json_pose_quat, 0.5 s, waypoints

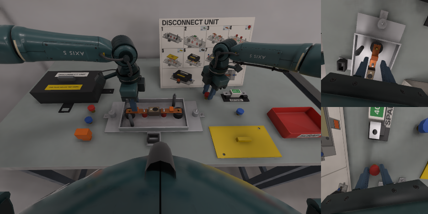R 547 -217 21, -1 1 -100, -94 -35 0, 30. L 442 96 74, 1 0 -100, 100 1 1, 35. Base. Head 0 50. Camera 106 0 456, 64 0 -77, 0 -100 0
{"right": {"position": [0.547, -0.217, 0.021], "rotation": [0.003, -0.821, 0.571, 0.007], "gripper": 0.030}, "left": {"position": [0.442, 0.096, 0.074], "rotation": [0.001, 0.705, 0.710, 0.003], "gripper": 0.035}, "base": [0.000, 0.000, 0.000], "head": [-0.001, 0.873]}

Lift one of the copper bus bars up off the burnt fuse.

{"right": {"position": [0.545, -0.218, 0.035], "gripper": 0.038}, "left": {"position": [0.443, 0.096, 0.063], "rotation": [-0.001, 0.703, 0.711, -0.001]}, "base": [0.001, 0.000, 0.000]}
